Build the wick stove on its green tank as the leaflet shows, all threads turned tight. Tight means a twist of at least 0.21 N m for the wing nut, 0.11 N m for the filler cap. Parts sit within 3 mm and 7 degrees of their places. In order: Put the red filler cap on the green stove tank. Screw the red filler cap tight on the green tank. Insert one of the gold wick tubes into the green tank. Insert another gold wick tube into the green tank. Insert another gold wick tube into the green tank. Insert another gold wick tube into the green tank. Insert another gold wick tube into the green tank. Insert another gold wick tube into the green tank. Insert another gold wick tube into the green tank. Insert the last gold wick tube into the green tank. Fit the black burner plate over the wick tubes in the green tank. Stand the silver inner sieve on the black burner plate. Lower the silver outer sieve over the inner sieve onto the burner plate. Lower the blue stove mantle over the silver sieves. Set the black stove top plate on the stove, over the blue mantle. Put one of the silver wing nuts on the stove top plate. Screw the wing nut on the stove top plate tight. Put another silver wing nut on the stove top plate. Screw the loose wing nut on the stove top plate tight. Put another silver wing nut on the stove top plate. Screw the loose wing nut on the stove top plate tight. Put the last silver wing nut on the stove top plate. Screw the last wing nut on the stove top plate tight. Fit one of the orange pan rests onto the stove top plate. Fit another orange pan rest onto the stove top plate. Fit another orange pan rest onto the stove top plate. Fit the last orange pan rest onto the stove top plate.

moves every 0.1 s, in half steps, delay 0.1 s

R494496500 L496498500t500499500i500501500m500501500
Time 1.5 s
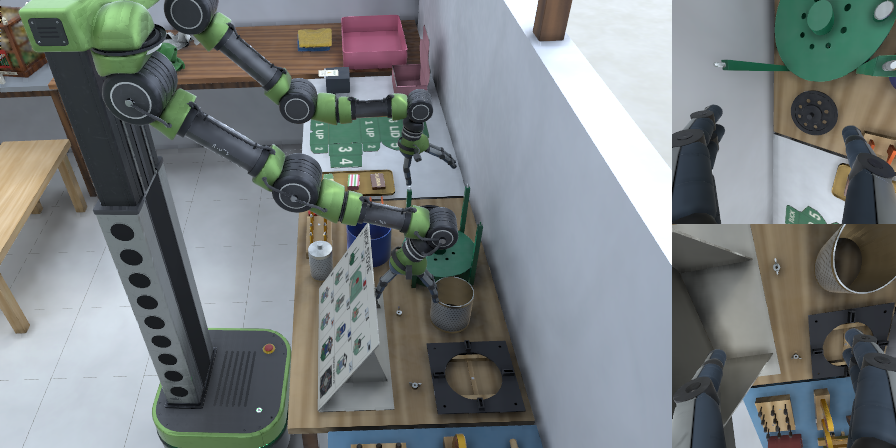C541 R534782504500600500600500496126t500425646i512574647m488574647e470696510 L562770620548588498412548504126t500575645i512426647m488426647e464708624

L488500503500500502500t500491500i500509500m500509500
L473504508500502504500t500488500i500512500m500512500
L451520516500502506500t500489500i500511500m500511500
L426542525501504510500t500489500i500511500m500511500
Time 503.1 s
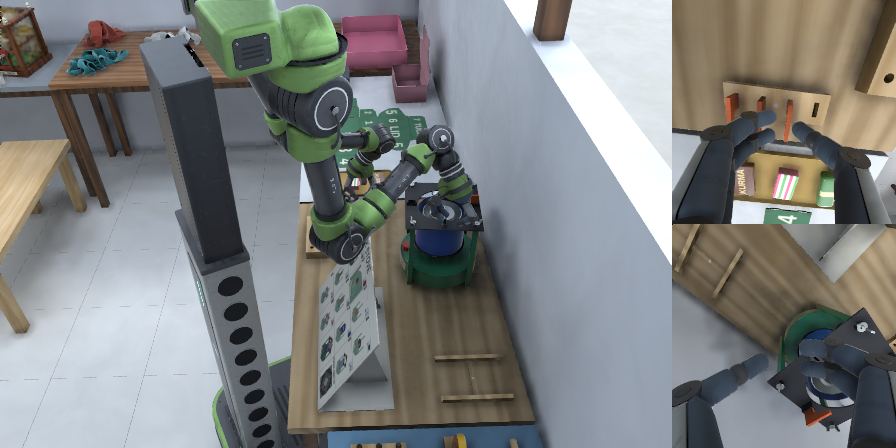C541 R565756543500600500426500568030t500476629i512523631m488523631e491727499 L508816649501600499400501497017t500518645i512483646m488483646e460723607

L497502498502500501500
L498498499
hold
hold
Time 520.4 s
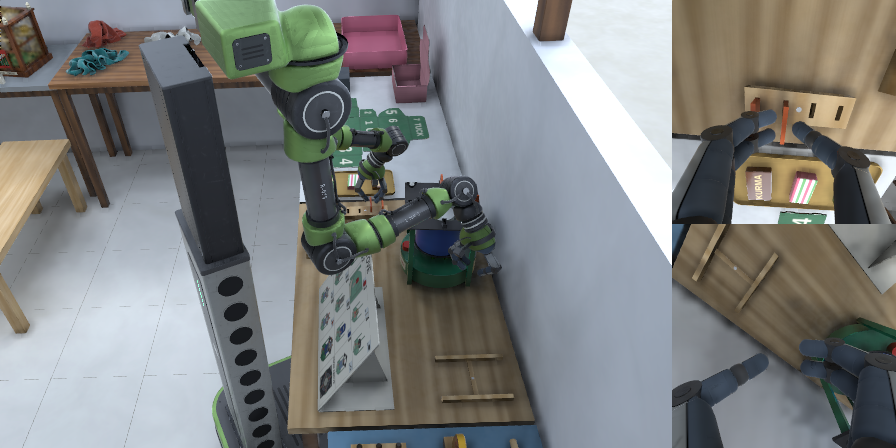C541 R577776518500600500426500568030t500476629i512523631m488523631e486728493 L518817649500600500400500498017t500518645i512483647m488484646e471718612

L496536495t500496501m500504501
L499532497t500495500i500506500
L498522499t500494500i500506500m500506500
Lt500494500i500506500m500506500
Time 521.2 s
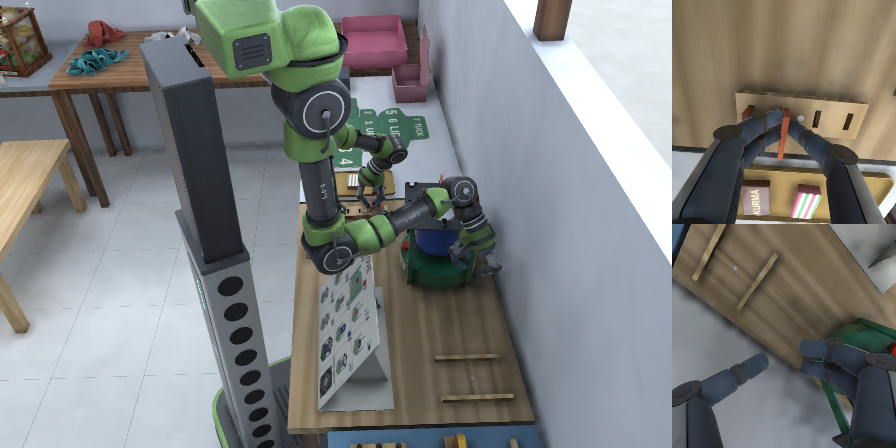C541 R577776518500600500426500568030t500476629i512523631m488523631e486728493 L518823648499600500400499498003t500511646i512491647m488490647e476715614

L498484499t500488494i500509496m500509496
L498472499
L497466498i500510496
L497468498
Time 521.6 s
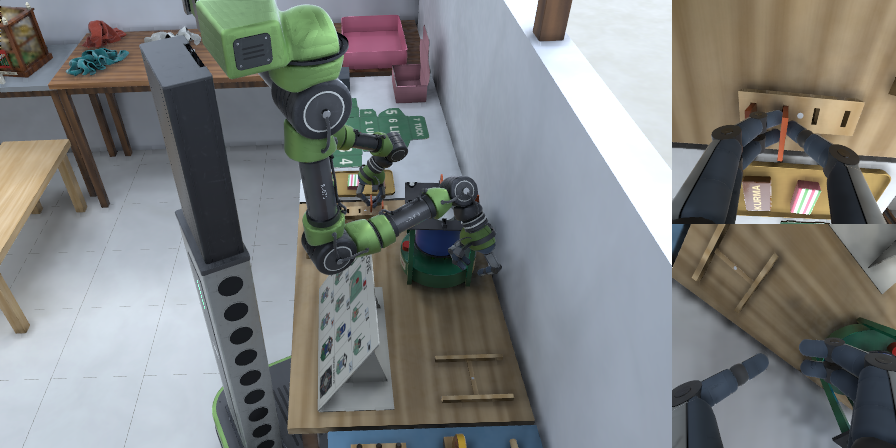C541 R577776518500600500426500568030t500476629i512523631m488523631e486728493 L518821648499600500400499499001t500509645i512491647m488491647e474716613

L498478499
hold
hold
hold
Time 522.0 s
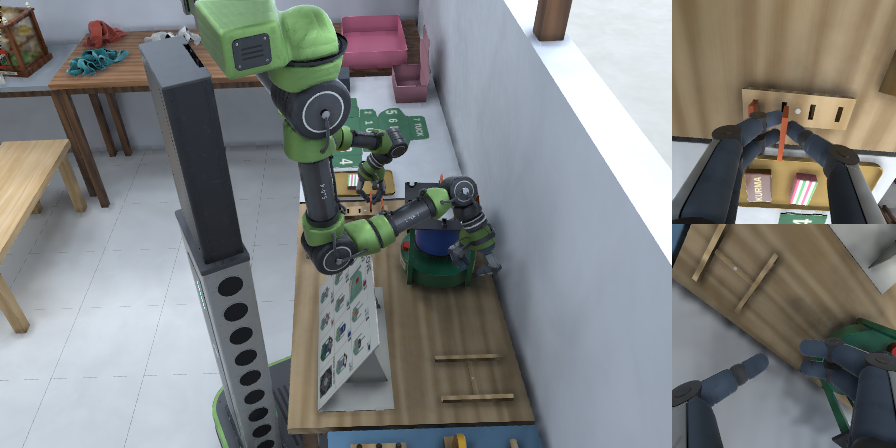C541 R577776518500600500426500568030t500476629i512523631m488523631e486728493 L518817648499600500400499498001t500509645i512491647m488491647e471718611

L498498499
L497496498
L492484490498506499500
L487472483498514499500
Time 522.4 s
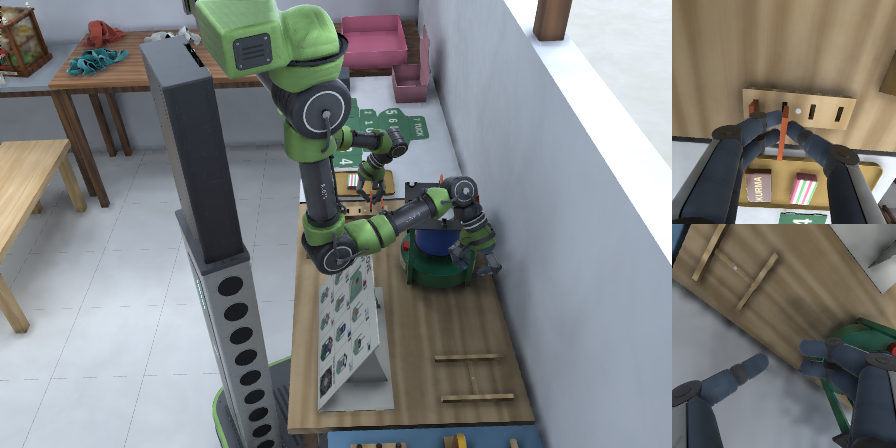C541 R577776518500600500426500568030t500476629i512523631m488523631e486728493 L518817648499600500400499499001t500509645i512491647m488491647e470718611

L482464472497526498500
L482462465499536497500
L481462462499544497500
L484462462501546498500
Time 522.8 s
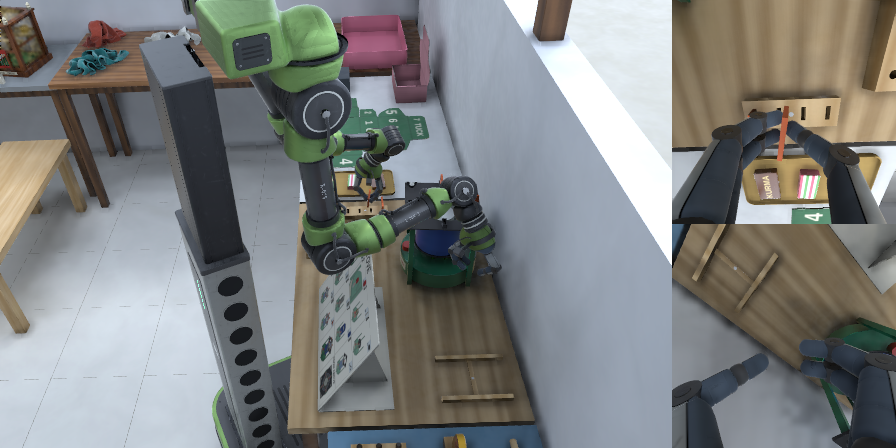C541 R577776518500600500426500568030t500476629i512523631m488523631e486728493 L515811644501600499401501515001t500509645i512491647m488491647e462723605

L489462462503548499500
L491464461503548499500
L496462462504548498500
L498460461504548498500
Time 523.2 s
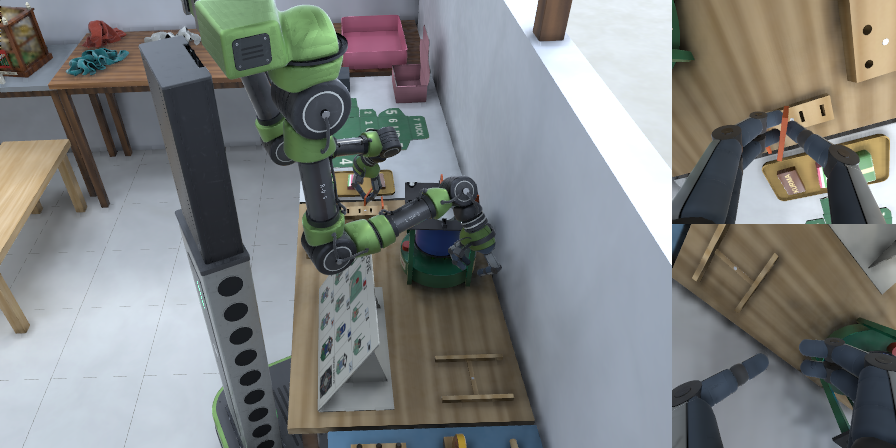C541 R577776518500600500426500568030t500476629i512523631m488523631e486728493 L514805637501600500410501543001t500509645i512491647m488491647e453726598

L501456461504546498500
L504456460504546498500
L508452458505546496500
L512450455505548496500
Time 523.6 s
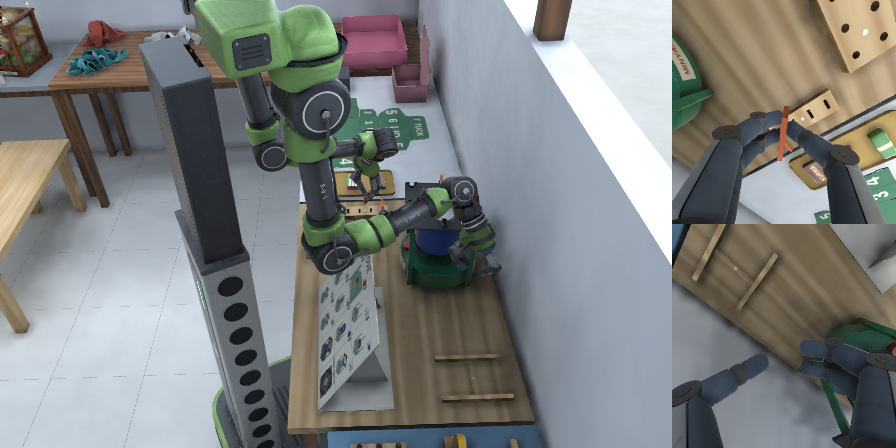C541 R577776518500600500426500568030t500476629i512523631m488523631e486728493 L515796629503600502428501569001t500509645i512491647m488491647e443728593

L516446453503548495500
L520444449502548497500
L525440445500548496500
L530436441500546496500
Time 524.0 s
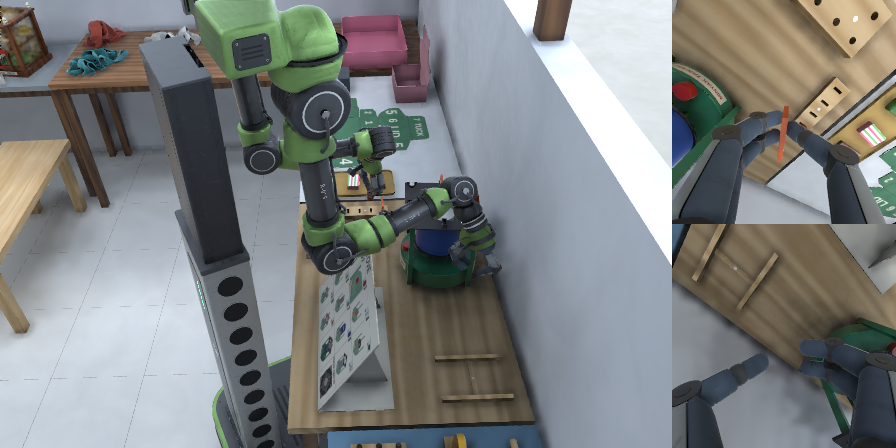C541 R577776518500600500426500568030t500476629i512523631m488523631e486728493 L518788622506600503448501585001t500509645i512491647m488491647e439728591

L536430435499546497500
L545426429498546499500
L554420423497546501500
L560418417497544501500
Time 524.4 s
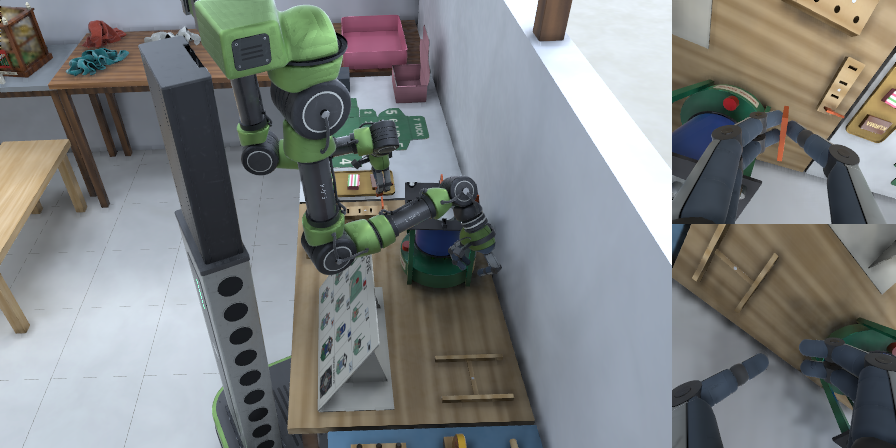C541 R577776518500600500426500568030t500476629i512523631m488523631e486728493 L526774609508600500477502597001t500509645i512491647m488491647e440728590

L564418413498538503500
L566424411496534507500
L566432414495526508500
L562442421495522508500t500490496i500511495m500509496
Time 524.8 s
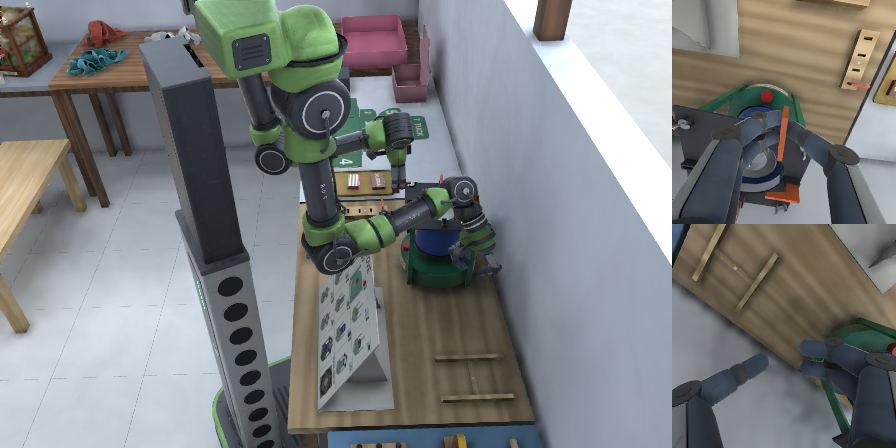C541 R577776518500600500426500568030t500476629i512523631m488523631e486728493 L536762595505600498497502600001t500509645i512491647m488491647e449727589

L551462435496514507500
L538484451496508507500
L521508471
L507522488499502502500
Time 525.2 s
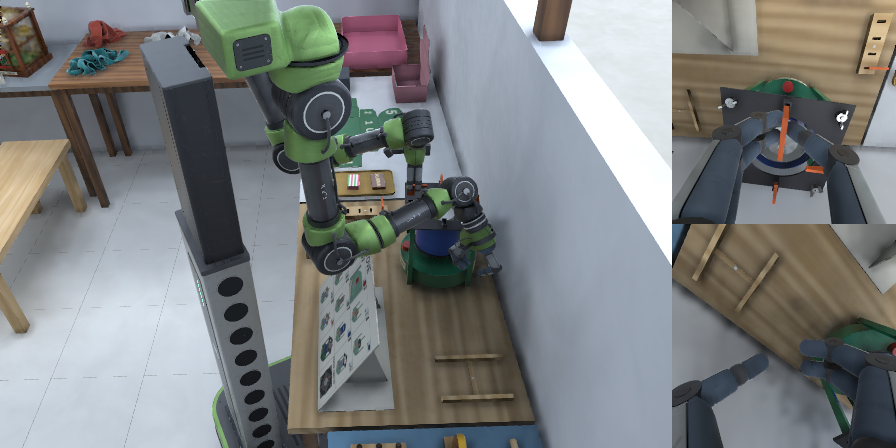C541 R577776517500600500426500568030t500476629i512523631m488523631e486728493 L546757584499600495505505600001t500509645i512492647m488491647e463723585

L499520497
L497512501
hold
hold
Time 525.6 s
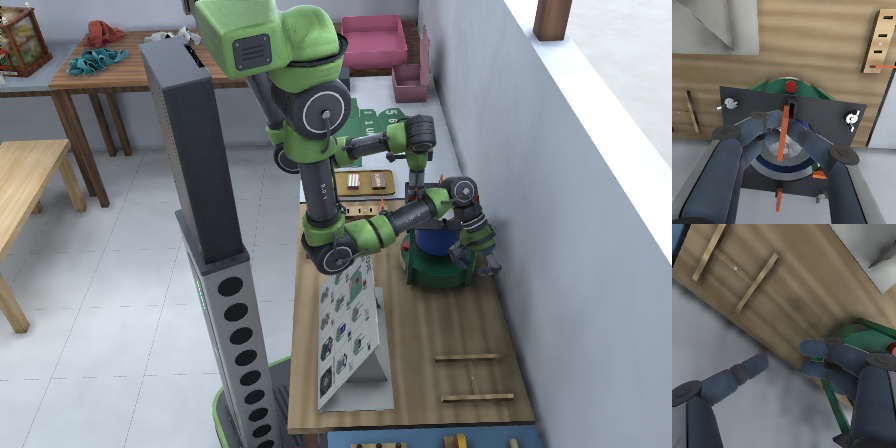C541 R577776518500600500426500568030t500476629i512523631m488523631e486728493 L546760583499600495506505600001t500509645i512492647m488491647e463724585

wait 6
L497498501
L496498502
hold
hold
hold
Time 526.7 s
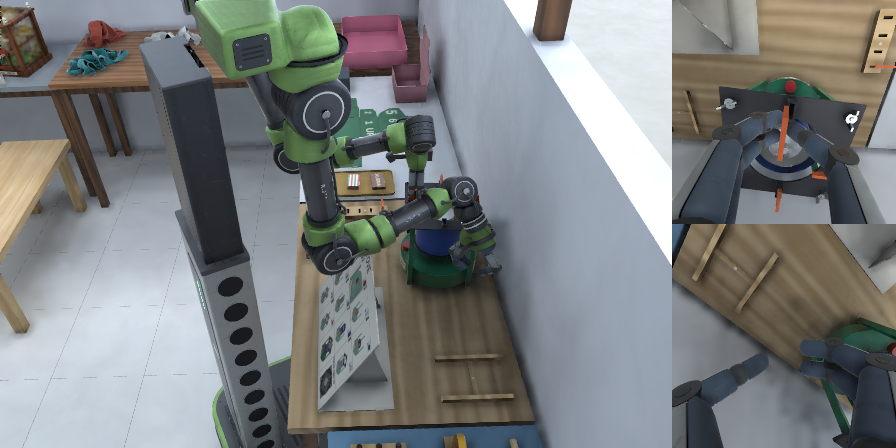C541 R577776518500600500426500568030t500476629i512523631m488523631e486728493 L546760583499600495506505600001t500509645i512492647m488491647e463724585

L497504508
L496510514503498499500
L496510514
L497508508
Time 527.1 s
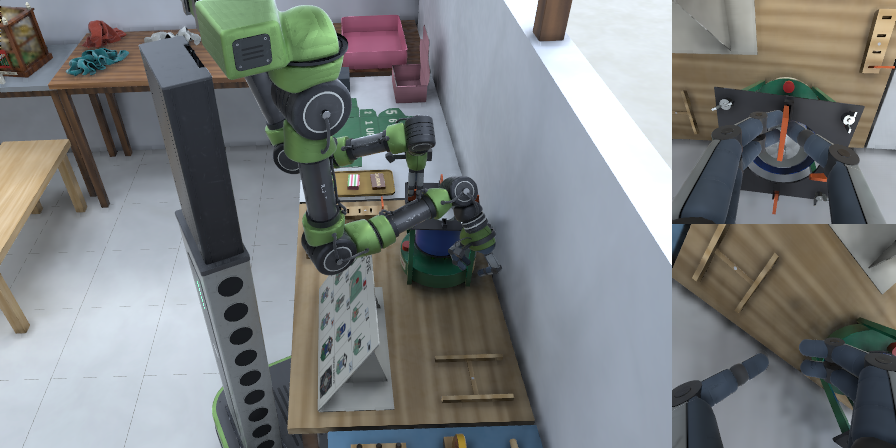C541 R577776518500600500426500568030t500476629i512523631m488523631e486728493 L546761585499600496505504600001t500509645i512492647m488491647e462724585

L498506503
L497506501
L497504501
hold
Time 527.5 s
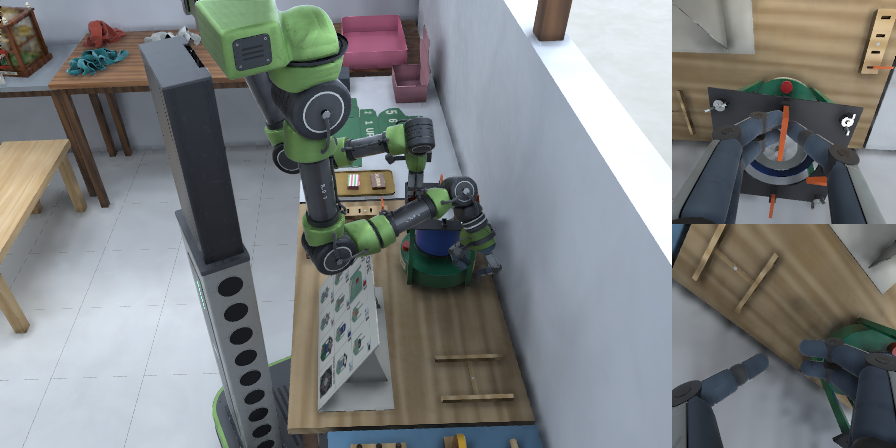C541 R577776517500600500426500568030t500476629i512523631m488523631e486728493 L546762585500600496505504600001t500509645i512492647m488491647e462724585

hold
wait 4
R497476501 L497506501
R497454501 L497512501
R497428501 L496514500
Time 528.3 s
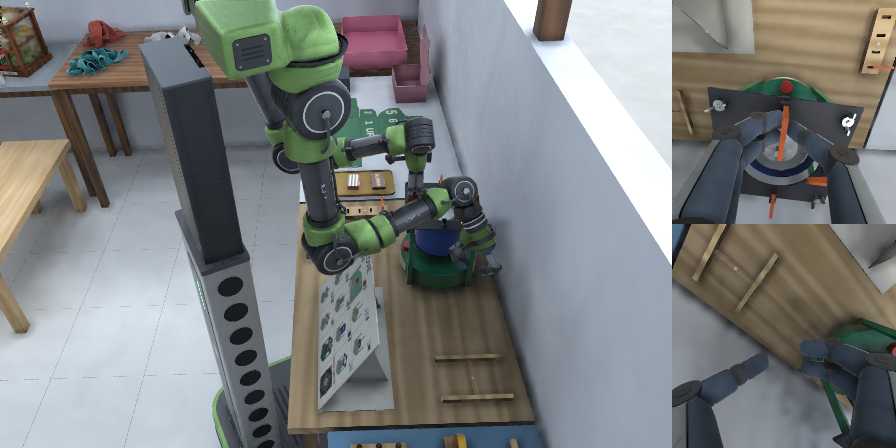C541 R577775517500600500426500568030t500476629i512523631m488523631e486728493 L546762585500600496505504600001t500509645i512492647m488491646e462724585

R497418501 L497510501t500492497i500508497m500507498
R497424501 L497506501t500497499i500503499m500502499
R497442501 L497504501t500501500i500499500m500499500
R497466501 Lt500502500i500498500m500498500
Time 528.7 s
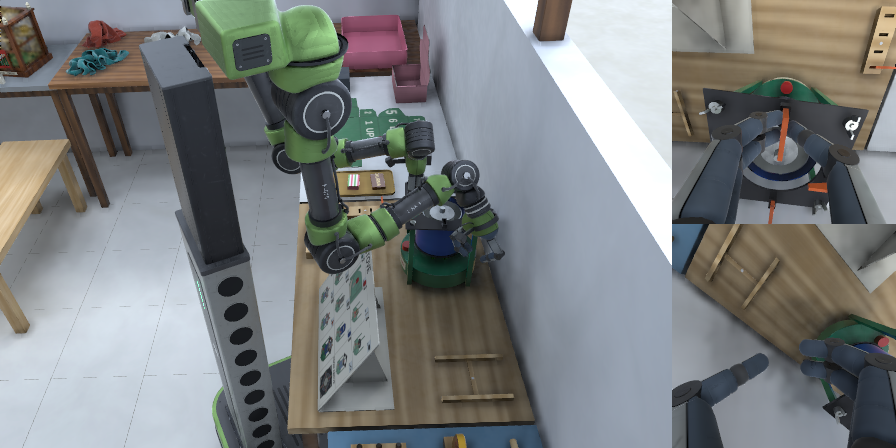C541 R577761518500600500426500568030t500476629i512523631m488523631e489728494 L546765585500600496505504600002t500510646i512491647m488490647e461724585

Lt500503500i500497500m500497500
Lt500504500i500496500m500496500
L497496501t500507500i500492500m500493500
L497480501
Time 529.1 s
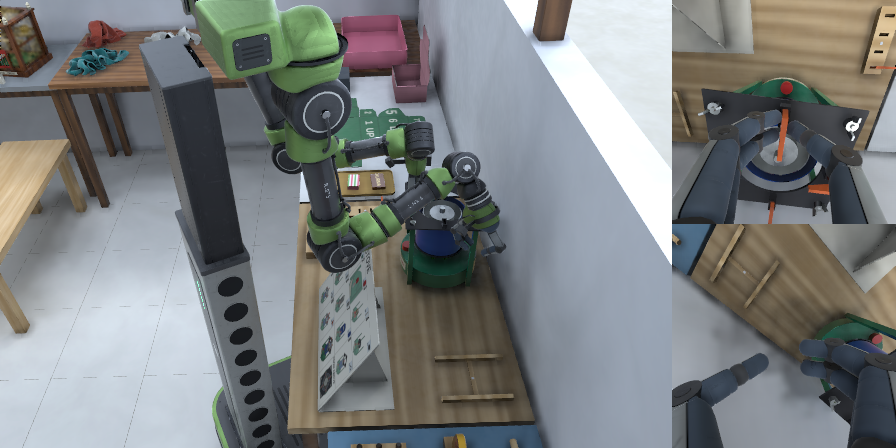C541 R577758518500600500426500568030t500476629i512523631m488523631e489728494 L546765585500600496505504600009t500514646i512488647m488487647e461724585

L496462502
L495452508499502497500i500498500
L490456520499504497500
L480476547502508494500
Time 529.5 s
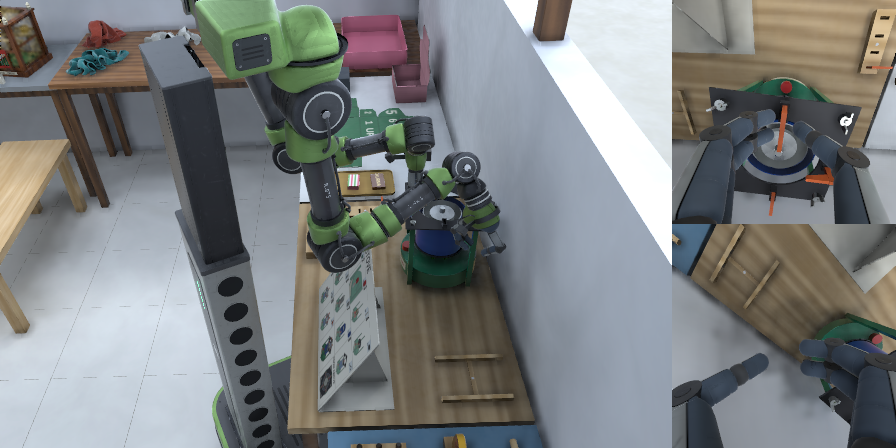C541 R577758518500600500426500568030t500476629i512523631m488523631e489728494 L545759586500600496506504600020t500519646i512482647m488482647e461724586

L468494572503512492500
L460506586505510496500
L458506582506508502500
L462502564506502506500
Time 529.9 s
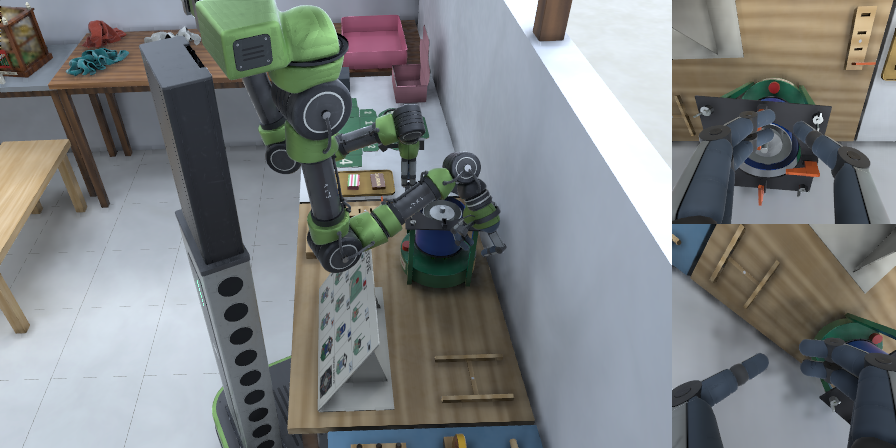C541 R577758518500600500426500568030t500476629i512523631m488523631e489728494 L541758598503600497511502599020t500519646i512482647m488482647e453726589

L471500543506500506500
L481500523
hold
hold
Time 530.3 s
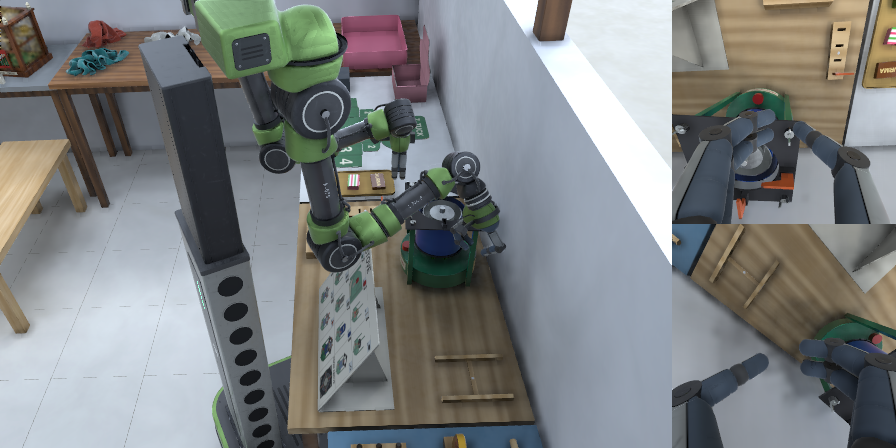C541 R577758518500600500426500568030t500476629i512523631m488523631e489728494 L536758606500600500512500599020t500519646i512482647m488482647e451727590

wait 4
R497500501 L498498499
hold
hold
R497498501
hold
hold
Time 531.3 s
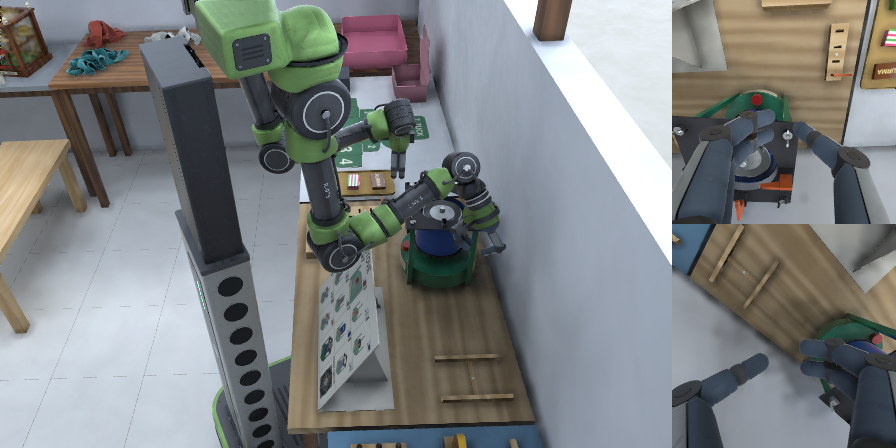C541 R577758518500600500426500568030t500476629i512523631m488523631e489728494 L536758606500600500512500599020t500519646i512482647m488482647e451727590

B500503504
B500510515
B499521531
B499531546
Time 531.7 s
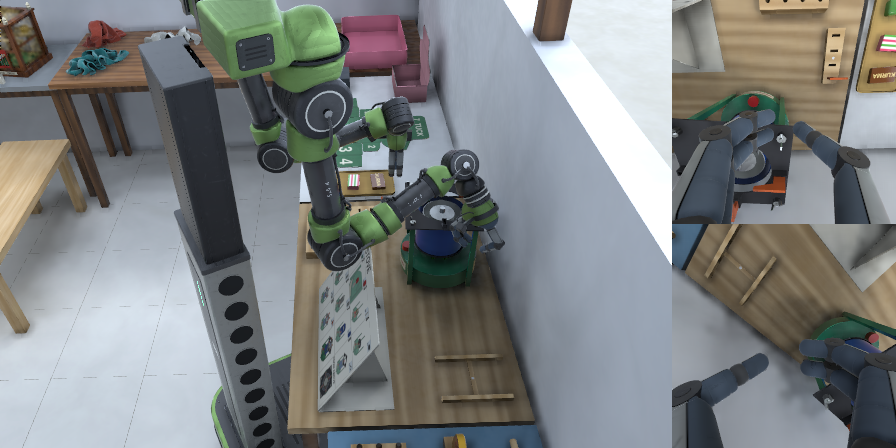C541 R577759523500600500424499565030t500476629i512523631m488523631e489728497 L533758610500600501509499600020t500519646i512482647m488482647e449727592

B498540558
B498545565
B497547569
B497546568
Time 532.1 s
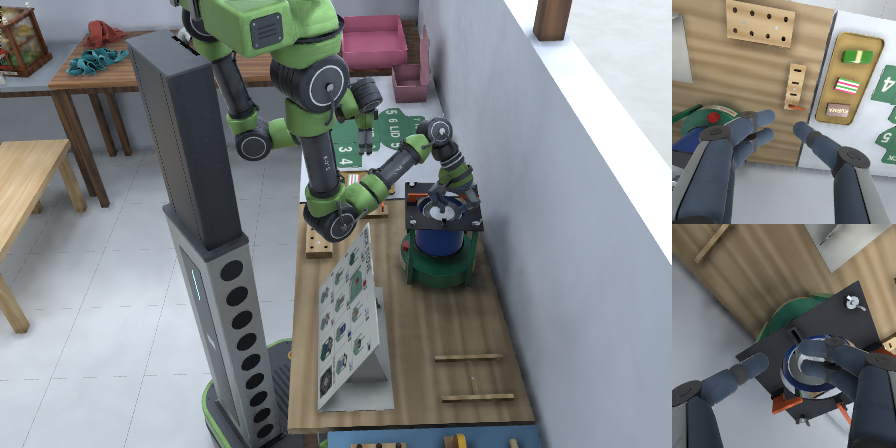C541 R564758571500600500413500548030t500476629i512523631m488523631e485728526 L503758647500600500488500599020t500519646i512482647m488482647e424727610

B497542563
B498535554
B498527541
B499517526
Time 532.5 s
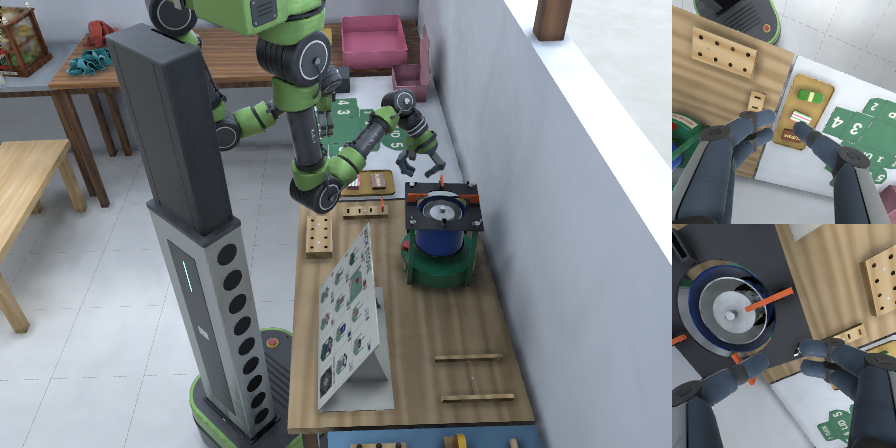C541 R547758604500600499406501534030t500476629i512523631m488523631e477728547 L475758669500600500472500596020t500519646i512482647m488482647e404727620

hold
hold
hold
hold
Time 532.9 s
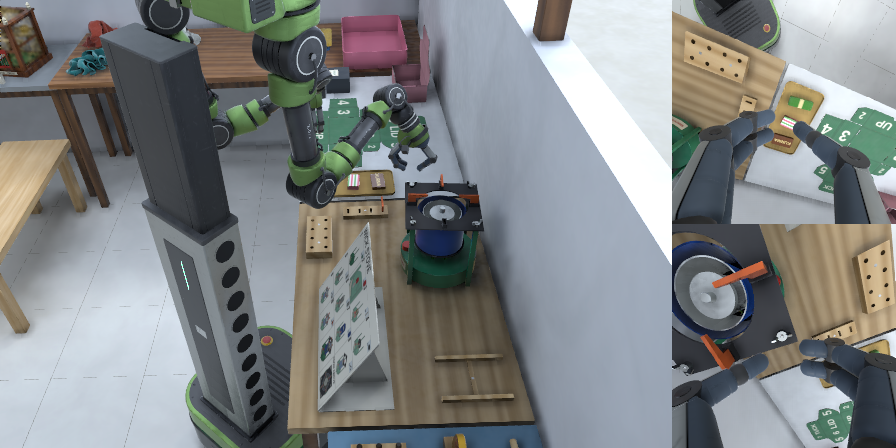C541 R547759606500600500405500532030t500476629i512523631m488523631e476728550 L473758670500600500470500596020t500519646i512482647m488482647e402727621

hold
hold
hold
hold
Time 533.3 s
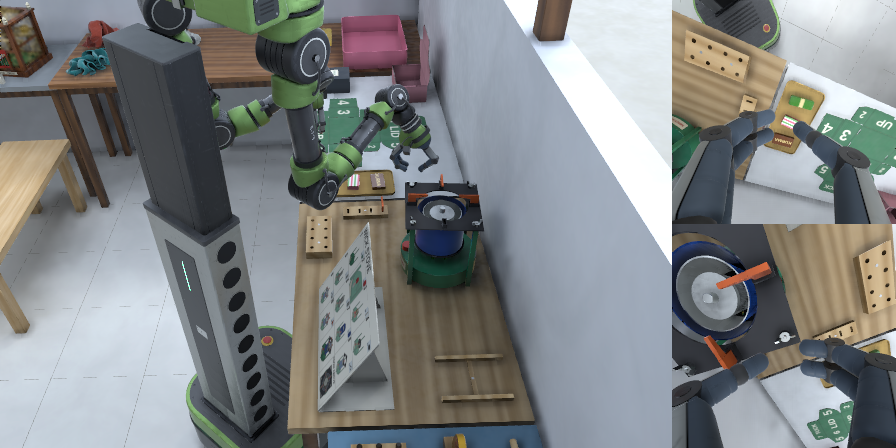C541 R546758607500600500405500532030t500476629i512523631m488523631e476728550 L473758670500600500470500595020t500519646i512482647m488482647e402727621

hold
hold
Rt500499501
Rt500492508i500507507m500507507
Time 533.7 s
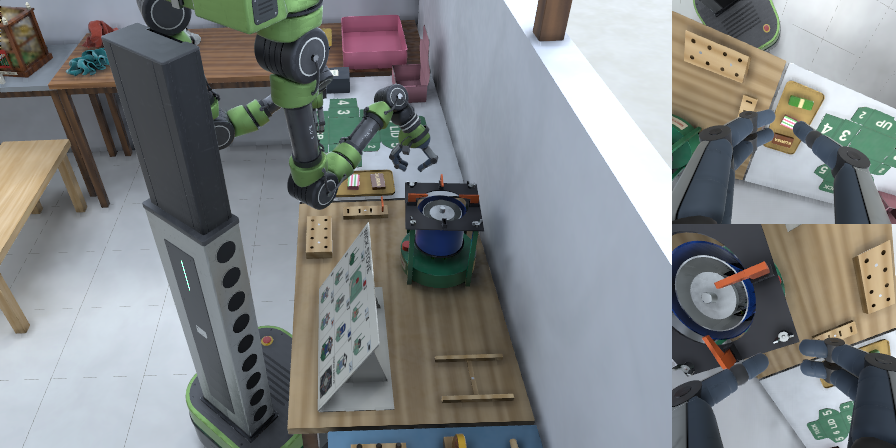C541 R547758607500600500405500532030t500476630i512523631m488523631e476728550 L473758670500600500470500595020t500519646i512482647m488482647e402727621

Rt500476516i500523515m500523515
Rt500459516i500536516m500535516
Rt500459508i500539509m500539509
Rm500526503
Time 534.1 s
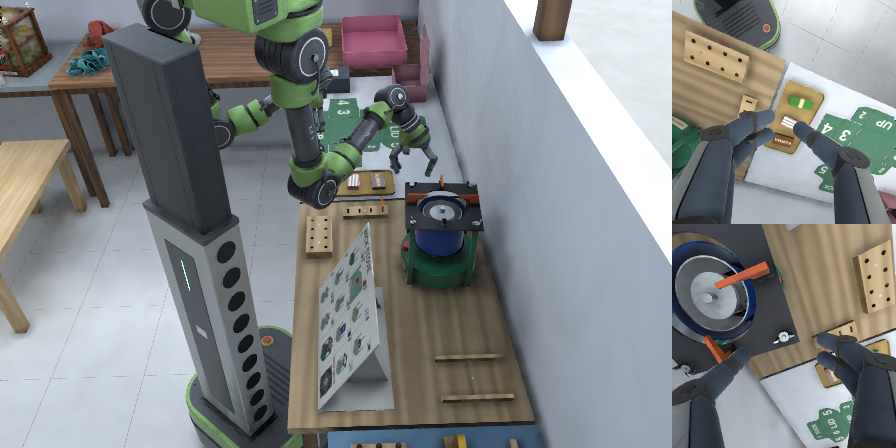C541 R546758607500600500405500532101t500439647i512557648m488557648e476728550 L473758670500600500470500595020t500519646i512482647m488482647e402727621

Rt500486498
Ri500508499m500508499
hold
R497498502t500506500i500495499m500497499
R494500513500496500500t500512500i500488500m500489500
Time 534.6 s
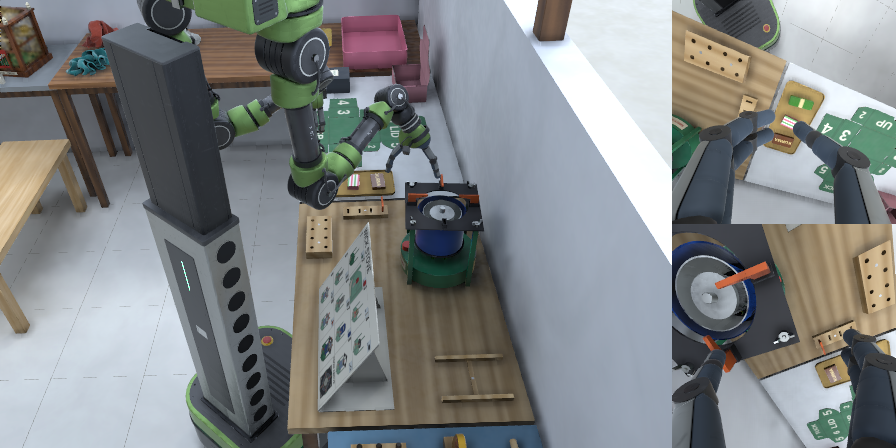C541 R547758607500600500405500532126t500425645i512573647m488573647e476728550 L473758670500600500470500595020t500519646i512482647m488482647e402727621

R489510531500492500500t500512500m500489500
R482536553499486498500t500511500i500489500m500489500
R476564569499482498500t500511500i500489500m500490500
R469586576500480500500t500511500i500489500m500489500
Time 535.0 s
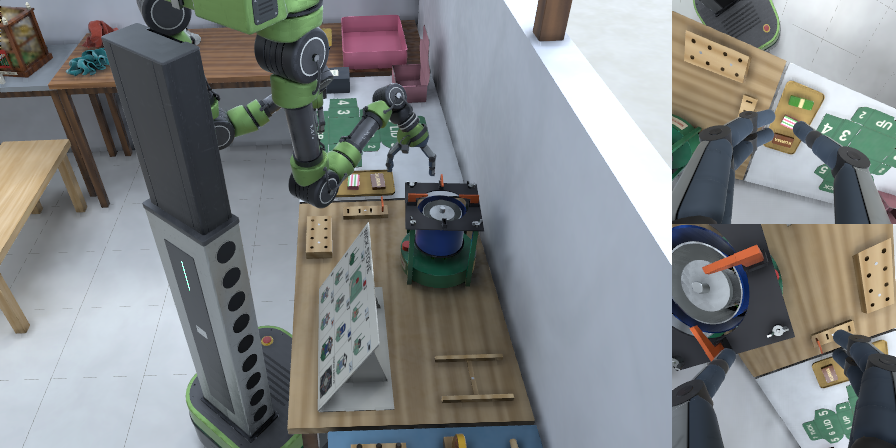C541 R545762613500600499404501527103t500439646i512558647m488559647e477728552 L473758670500600500470500595020t500519646i512482647m488482647e402727621

R466596578502482499500t500511500i500489500m500489500
R462602576503482501500t500511500i500489500m500489500
R461606574503482501500t500511500i500489500m500489500
R459608573503482501500t500511500i500488500m500489500
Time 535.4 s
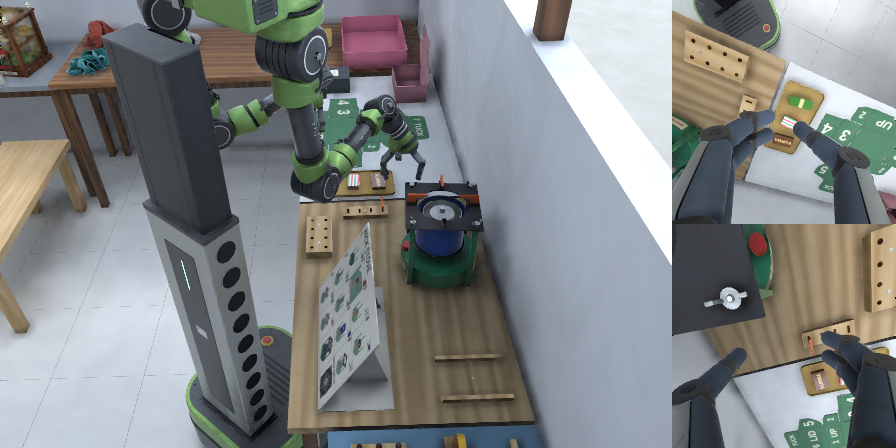C541 R539779627500600499401501515076t500453646i512545647m488546647e478727556 L473758670500600500470500595020t500519646i512482647m488482647e402727621

R460608570503482501500t500512500i500488500m500489500
R461610567503484501500t500512500i500488500m500488500
R464608565503484501500t500512500i500488500m500488500
R469600559502486499500t500513500i500487500m500487500
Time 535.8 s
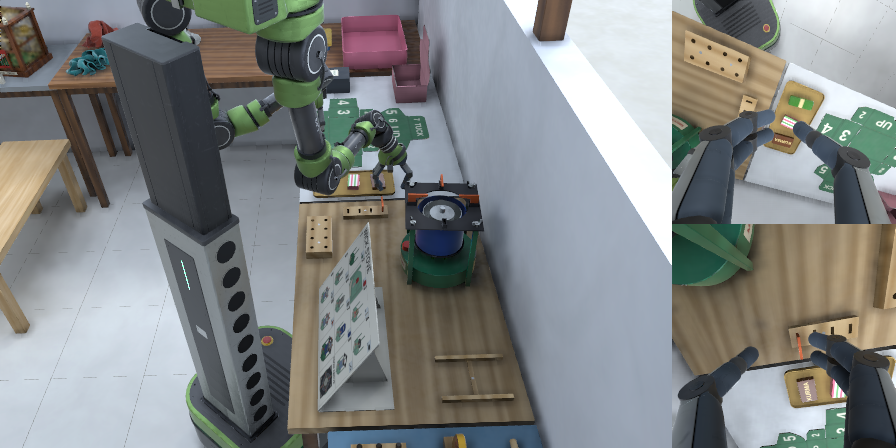C541 R533799639500600500400500505049t500466646i512532647m488533647e480725565 L473758670500600500470500595020t500519646i512482647m488482647e402727621

R476588550500488500500t500513500i500487500m500487500
R483570533t500503499i500498499m500498499
R491550518501496502500t500509497i500493498m500492498
R494526506t500504500i500496500m500495500
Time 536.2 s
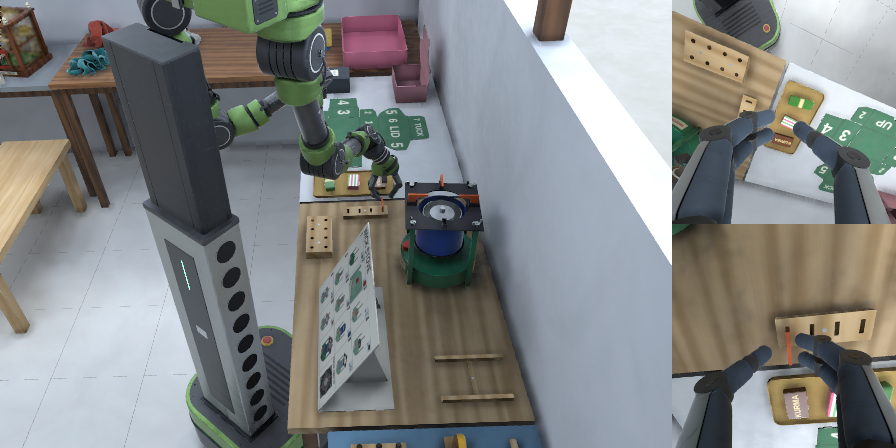C541 R529813647500600499400500499026t500478646i512520647m488522647e482722573 L473758670500600500470500595020t500519646i512482647m488482647e402727621

Rt500509497i500493498m500492498
Rt500515494i500487496m500487496
Rt500499501i500501500m500500501
R499500498t500503500i500497500m500497500
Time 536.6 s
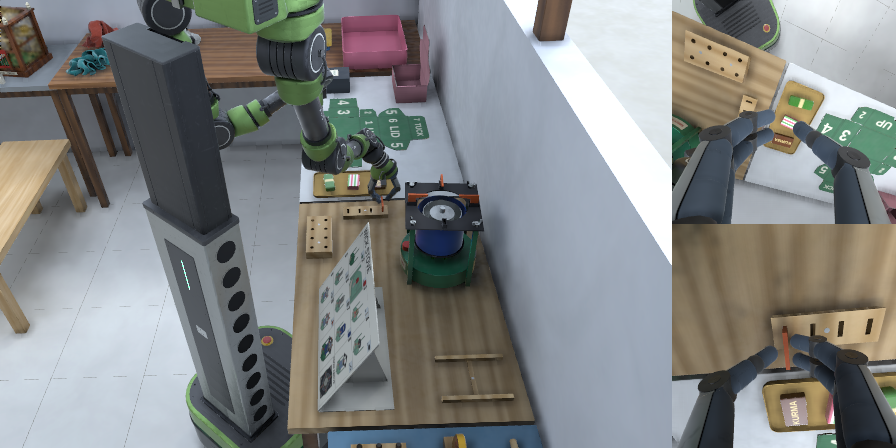C541 R528816648500600500400500498004t500490641i512511644m488512644e483721576 L473758670500600500470500595020t500519646i512482647m488482647e402727621

Rt500492504i500506503m500505502
Rm500503501
hold
hold
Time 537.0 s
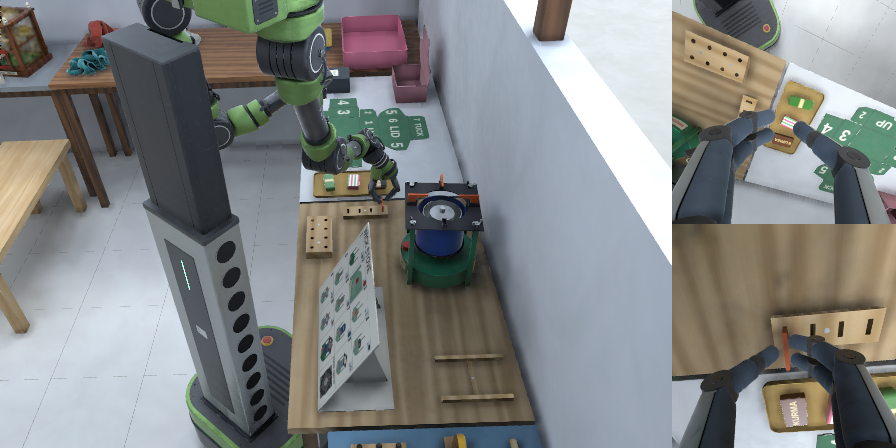C541 R528817648500600500400500498013t500485645i512515646m488515646e483721576 L473758670500600500470500595020t500519646i512482647m488482647e402727621

hold
hold
R499498498
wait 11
R497514499502500499500
R496528501t500503500i500496500m500496500
R496536501t500504500i500495500m500495500
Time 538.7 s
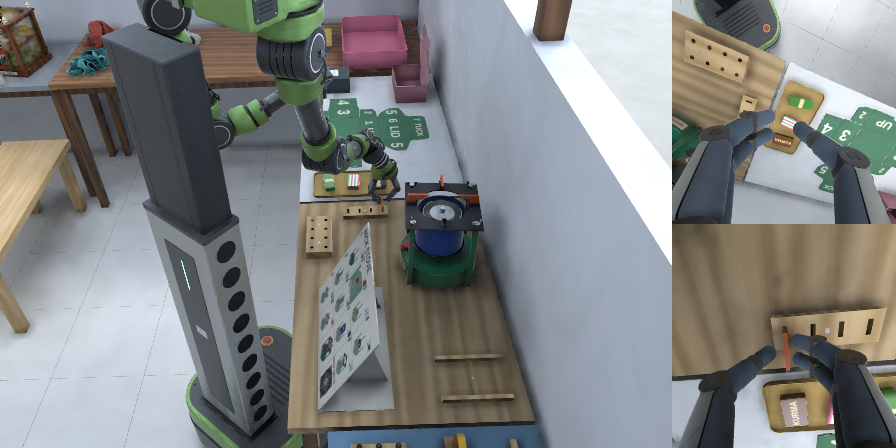C541 R528817648500600500400500498016t500483645i512516647m488516647e483721576 L473758670500600500470500595020t500519646i512482647m488482647e402727621

R497532502t500504500i500495500m500495500
R498522501t500504500i500495500m500495500
Rt500504500i500495500m500495500
Rt500504500i500495500m500495500
